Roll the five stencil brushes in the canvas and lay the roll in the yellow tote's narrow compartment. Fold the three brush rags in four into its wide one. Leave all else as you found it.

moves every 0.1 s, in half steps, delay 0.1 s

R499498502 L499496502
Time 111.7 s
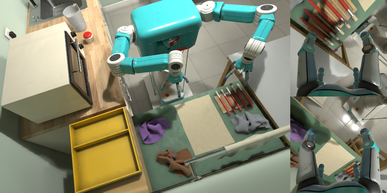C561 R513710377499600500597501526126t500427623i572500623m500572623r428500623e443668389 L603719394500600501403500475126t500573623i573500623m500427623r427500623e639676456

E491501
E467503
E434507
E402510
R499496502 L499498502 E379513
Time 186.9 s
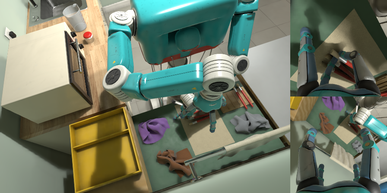C561 R530640309499600500597501525126t500427623i572500623m500572623r428500623e465614325 L529749349503600501472500596008t500509622i585500618m500488623r422500620e588685387

hold
Lt500485490m500524484
Lt500494497m500509496r501500501
Lt500501500m500499500r501500500
Lt500502500m500498500
Lt500502499m500497499
hold
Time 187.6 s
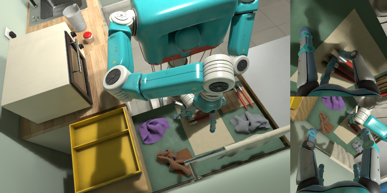C561 R530640309499600500597501525126t500427623i572500623m500572623r428500623e465614325 L529750349502600501472500596012t500512623i585500618m500486623r420500618e589686388

Lt500502500i501500499r501500501
Lm500500501
Lm500501500
Lm500501500r502500502
Lr503500502
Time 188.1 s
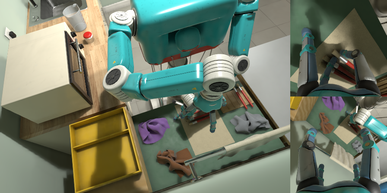C561 R530640309499600500597501525126t500427623i572500623m500572623r428500623e465614325 L529750349501600500472500596015t500514623i583500619m500485623r417500617e589686388

hold
hold
Lr504500503
Lr505500503
L500492502
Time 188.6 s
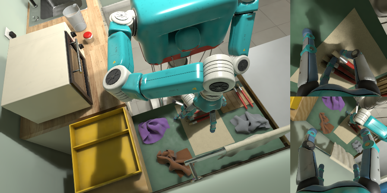C561 R530640309499600500597501525126t500427623i572500623m500572623r428500623e465614325 L529750349501600500472500596015t500514623i582500619m500485623r417500618e589686388

L500482502r506500503
L500478500r505500502
L500476500i504500497r495500497
L500476502t500501500i509500493r488500493
L500476502i509500494r486500492
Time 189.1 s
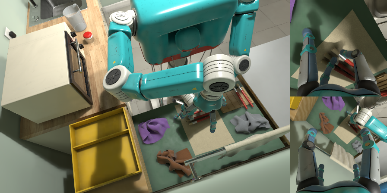C561 R530640309499600500597501525126t500427623i572500623m500572623r428500623e465614325 L529745349500600500472500596015t500514623i582500619m500485623r420500619e591685387

L500484500i513500490m500499500r490500493
L500492500r492500494
L500496502i507500494
Li505500495
Li503500497
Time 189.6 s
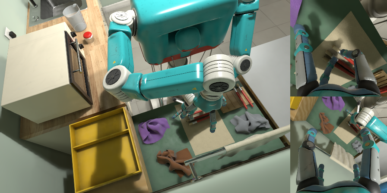C561 R530640309499600500597501525126t500427623i572500623m500572623r428500623e465614325 L529743349500600500472500596017t500515623i593500611m500485623r404500609e591685387

Li502500498r499500499
L505498503500502500500t500503500m500498500
L518494511500510500500i502500498
L529490516500518500500i502500498
L532490519500520500500i502500498
L534490519500522500500i502500498
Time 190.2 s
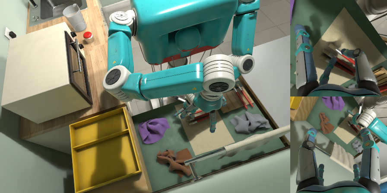C561 R530640309499600500597501525126t500427623i572500623m500572623r428500623e465614325 L534742351500600500481500598021t500518623i591500613m500483623r405500609e598686388

L536490520500522500500e547494502
L538490520500522500500
L540492523500524500500i504500497
L542492523502526500500
L543492524502528500500
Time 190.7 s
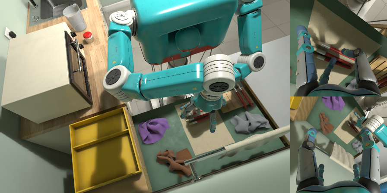C561 R530640309499600500597501525126t500427623i572500623m500572623r428500623e465614325 L546740357500600500506500600022t500518623i592500613m500483623r405500609e611684389

L547492527500528498500i503500497
L549492527500528498500i503500497
L551494528500530500500i503500497
L555494529500532500500i502500498
L557494529500534500500
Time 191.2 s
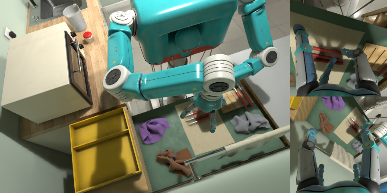C561 R530640309499600500597501525126t500427623i572500623m500572623r428500623e465614325 L558739363500600500531500595022t500518623i593500612m500483623r405500609e626680394

L558496531500536500500
L561498534500536500500i504500496
L569500536502536500500
L576502540502536499500
L580502541500536498500e568454540
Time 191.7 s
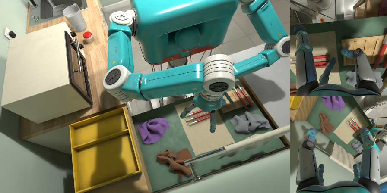C561 R530640309499600500597501525126t500427623i572500623m500572623r428500623e465614325 L576739372500600500562500579022t500518623i592500612m500483623r405500609e644672402

L580504541500536500500e565450544
L578506541500536500500
L572506539500534500500
L563506535500534500500
L555508529500534500500
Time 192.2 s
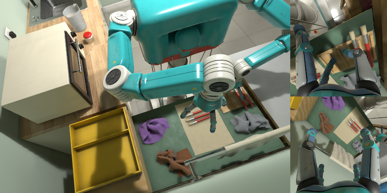C561 R530640309499600500597501525126t500427623i572500623m500572623r428500623e465614325 L597741383500600500584500554022t500518623i592500612m500483623r405500609e659659414

L542508521500532498500
L529508516500528498500
L514506508500524500500
L507508504500516500500
L501508502
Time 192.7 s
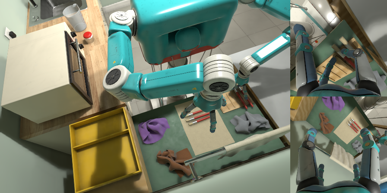C561 R530640309499600500597501525126t500427623i572500623m500572623r428500623e465614325 L606743388500600500596500529022t500518623i592500612m500483623r405500609e662655418

L500510502500502500500
L500510502
L500510502
L500512502
L500512500
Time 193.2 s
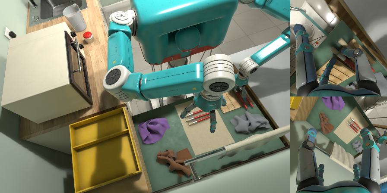C561 R530640309499600500597501525126t500427623i572500623m500572623r428500623e465614325 L606747388500600500596500527022t500518623i592500612m500483623r405500609e661657418

L500510500
L500508502
hold
L500500502
Lm500499501
hold
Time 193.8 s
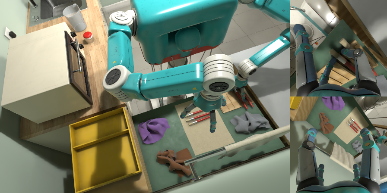C561 R530640309499600500597501525126t500427623i572500623m500572623r428500623e465614325 L606749388500600500596500527021t500518623i592500612m500483623r405500609e661658418

Lt500496501m500504501
Lt500496500
Lt500495500m500505500
Lt500493499m500506499
Lm500506500r499500499
Lt500495500
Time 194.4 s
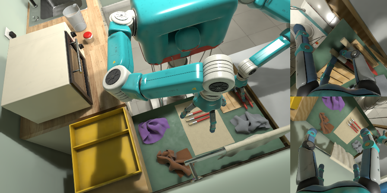C561 R530640309499600500597501525126t500427623i572500623m500572623r428500623e465614325 L606749387499600499596501527012t500511623i592500612m500486624r405500610e661658418

Lt500498499m500505498
Lt500489493i502500498m500517489r501500501
Lt500482487i499500500m500527480r503500503
Lt500479485i497500502m500530477r506500505
Li496500503r507500505
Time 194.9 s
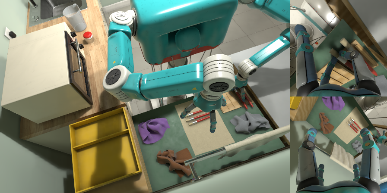C561 R530640309499600500597501525126t500427623i572500623m500572623r428500623e465614325 L606749387500600500596500527008t500510622i589500615m500488622r407500611e661658418

Li497500502m500529479
Lr506500505
hold
Li501500499
hold
hold
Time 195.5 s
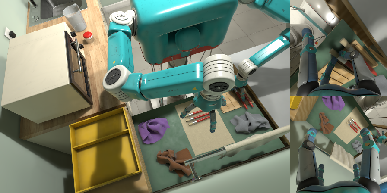C561 R530640309499600500597501525126t500427623i572500623m500572623r428500623e465614325 L606749388500600499596500527008t500510622i582500620m500488622r408500613e661658418

L500490502
L500482502r506500505
L500474500
L500468500
L500466502
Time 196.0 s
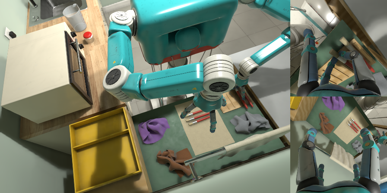C561 R530640309499600500597501525126t500427623i572500623m500572623r428500623e465614325 L606745388500600500596500527008t500510622i581500620m500488622r415500618e662655418

L500468500
L500472500
L500476502
L498486501
hold
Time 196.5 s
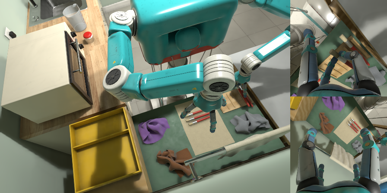C561 R530640309499600500597501525126t500427623i572500623m500572623r428500623e465614325 L606738388500600500596500527008t500510622i581500620m500488622r416500618e663652418

hold
hold
L481496495500492500500
L462494488500484500500
L452494486500482500500
L452496486500482500500
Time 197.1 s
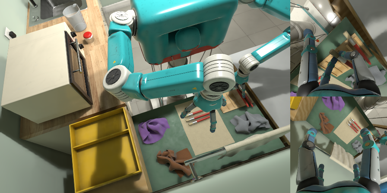C561 R530640309499600500597501525126t500427623i572500623m500572623r428500623e465614325 L601738386500600500594500535008t500510622i581500620m500488622r416500618e660657414

L452496486500482500500e474528466
L452496486500482500500
L450496485500480500500
L448496485500478500500
L447496482498478500500
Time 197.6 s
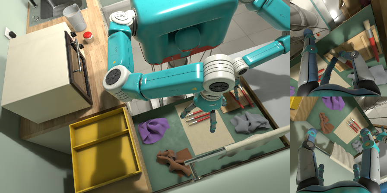C561 R530640309499600500597501525126t500427623i572500623m500572623r428500623e465614325 L587737381500600500586500551008t500510622i581500620m500488622r416500618e652665405

L445498482498478500500
L443498481500476502500
L443496481500474502500
L443496481500474500500
L443498479498472500500
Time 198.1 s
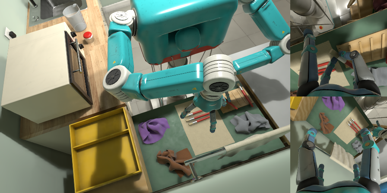C561 R530640309499600500597501525126t500427623i572500623m500572623r428500623e465614325 L572737376500600500572500570008t500510622i581500620m500488622r416500618e639675398

L442498477498468500500
L438498476499466498500
L435500473499466498500
L433500470498464500500
L433502470499464498500
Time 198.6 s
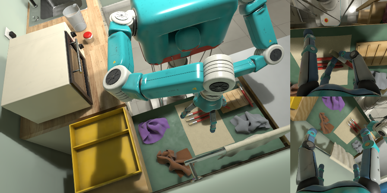C561 R530640309499600500597501525126t500427623i572500623m500572623r428500623e465614325 L555737368501600500546500589008t500510622i581500620m500488622r416500618e621683392

L435502471499464498500e427512479
L437502471498464500500
L442504470498464500500
L447506474499464498500
L452506477499466498500
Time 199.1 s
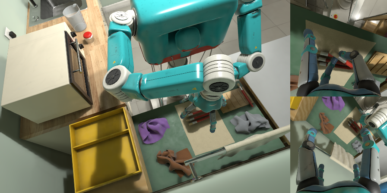C561 R530640309499600500597501525126t500427623i572500623m500572623r428500623e465614325 L536739359504600500509499600008t500510622i581500620m500488622r416500618e601686388

L459506481498466500500
L467506483498466500500
L478506488499468498500
L485506494500472498500
L492506498500480500500
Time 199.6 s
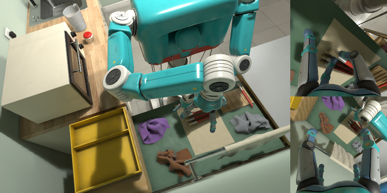C561 R530640309499600500597501525126t500427623i572500623m500572623r428500623e465614325 L529741355505600501481500598008t500510622i581500620m500488622r416500618e589686389

L496508501498488500500
L500510502498494500500
L500512500
L500512500
L500512502
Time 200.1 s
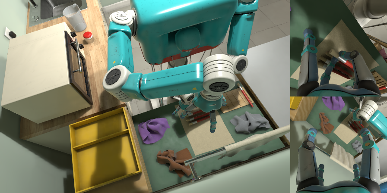C561 R530640309499600500597501525126t500427623i572500623m500572623r428500623e465614325 L528745355505600501472500596008t500510622i581500620m500488622r416500618e588687390

L500514502
L500516502
L500514502
L500512502
L500506502
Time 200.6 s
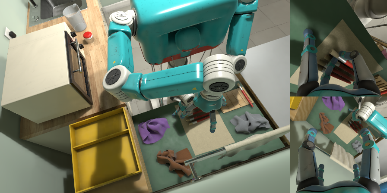C561 R530640309499600500597501525126t500427623i572500623m500572623r428500623e465614325 L528750355505600501472500596008t500510622i581500620m500488622r416500618e587688391

hold
hold
Lt500489494i502500499m500516491
Lt500501500i501500500m500501500r499500500
Lt500502500m500499500
Lt500502500m500498500
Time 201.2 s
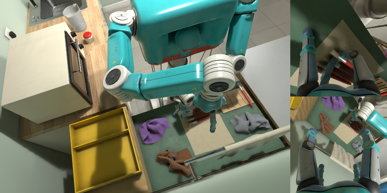C561 R530640309499600500597501525126t500427623i572500623m500572623r428500623e465614325 L528750355505600501472500596011t500512623i581500620m500487623r415500618e587688391

hold
Lt500501499r498500499
Li502500499r499500499
hold
Li502500499m500499499
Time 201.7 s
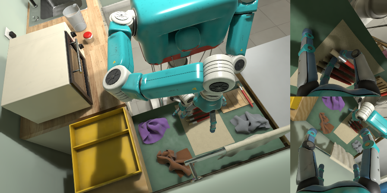C561 R530640309499600500597501525126t500427623i572500623m500572623r428500623e465614325 L528750355505600501472500596014t500513622i583500619m500486623r414500617e587688391

Lm500499500r499500500
hold
hold
L500490502
L500480502
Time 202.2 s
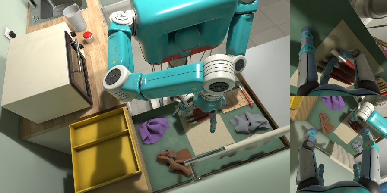C561 R530640309499600500597501525126t500427623i572500623m500572623r428500623e465614325 L528749355505600501472500596015t500513622i584500618m500485623r413500616e587688391

L500474500t500501501i505500496r496500497
L500474500r493500495
L498476501i510500493
L500478502r494500495e504494491
L500484502t500501500i508500494
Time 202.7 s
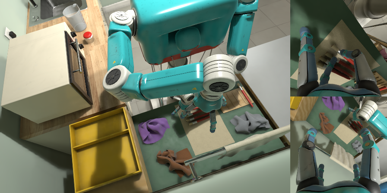C561 R530640309499600500597501525126t500427623i572500623m500572623r428500623e465614325 L528743355505600501472500596016t500514623i589500615m500485623r408500612e589687390

hold
Li503500497r497500497
Li503500497
L501498502t500503500i503500497m500497500r497500497
L516494508500508500500i502500498
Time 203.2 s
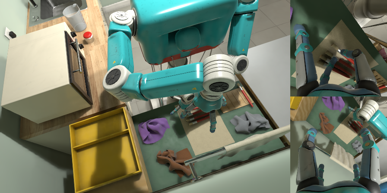C561 R530640309499600500597501525126t500427623i572500623m500572623r428500623e465614325 L528743355505600501473500596018t500516623i592500612m500485623r407500611e589687389

L531492514502516500500i502500498
L539490518501520502500
L541490519500522502500
L541492517500522500500
L543492517502522500500
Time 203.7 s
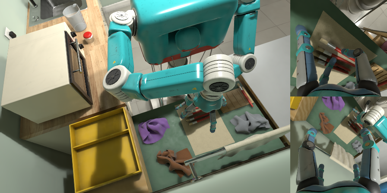C561 R530640309499600500597501525126t500427623i572500623m500572623r428500623e465614325 L539741360504600501493500600022t500518623i590500614m500482623r406500611e601688391

L546490520501524502500
L548490523500526502500
L550492523500526502500
L552494522501528502500e562484510
L556492523502530500500e563480510
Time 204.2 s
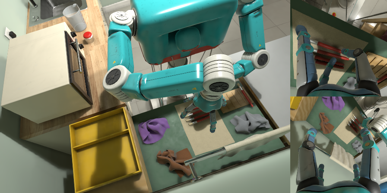C561 R530640309499600500597501525126t500427623i572500623m500572623r428500623e465614325 L552739365502600500516500599023t500518623i590500614m500482623r406500611e617686394

L559492526500530500500e564480515
L561494526500530502500
L563494527501532502500
L567496530501534502500
L571498531502536500500
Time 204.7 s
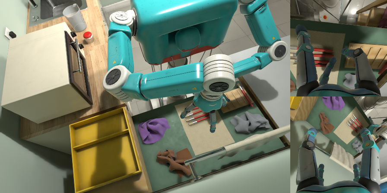C561 R530640309499600500597501525126t500427623i572500623m500572623r428500623e465614325 L571738373500600500548500587023t500518623i590500614m500482623r406500611e636679400

L576500532500536500500
L584500534500536500500
L589502538500536500500
L591504538500536500500
L589504538500536500500
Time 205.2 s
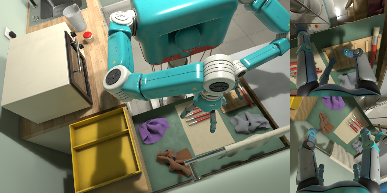C561 R530640309499600500597501525126t500427623i572500623m500572623r428500623e465614325 L593739381500600499573500568023t500518623i590500614m500482623r406500611e655665413

L584506536500536498500
L574506532500536498500
L563506527500534500500
L550508521502532500500
L537508516500530500500
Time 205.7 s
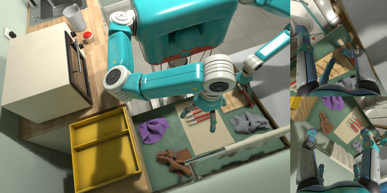C561 R530640309499600500597501525126t500427623i572500623m500572623r428500623e465614325 L612742389500600500592500540023t500518623i590500614m500482623r406500611e665652424

L522506510500526500500
L509506506500520500500
L503508503
L500510500
L500512500
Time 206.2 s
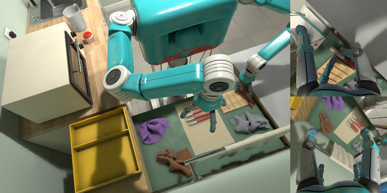C561 R530640309499600500597501525126t500427623i572500623m500572623r428500623e465614325 L615745390500600500596501526023t500518623i590500614m500482623r406500611e665651425

L500510502
L500510502
L500512502e496506493
L500512502
L500508500
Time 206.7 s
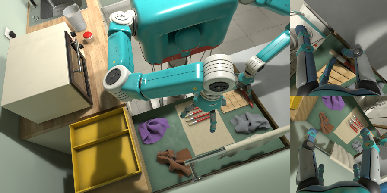C561 R530640309499600500597501525126t500427623i572500623m500572623r428500623e465614325 L615749390500600500596501527023t500518623i590500614m500482623r406500611e665653424

L500504500
hold
hold
Lt500497501i506500495m500503501r498500498
Lt500496501
Lt500495500m500504500
